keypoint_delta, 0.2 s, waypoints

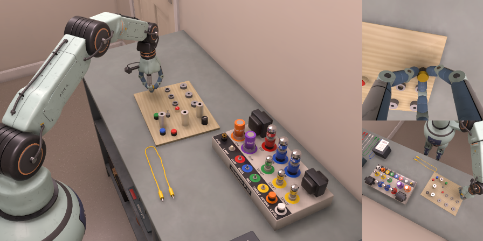R -159 901 1252, 0 100 1, 2 -1 100, 16, tips 0 -16 146, 14 8 145, -14 7 146. Base. Camera 951, -3 66 75, 100 4 0

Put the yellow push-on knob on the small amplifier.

R523473466500499515501499486t500508496i488494494m512493494 B500500500
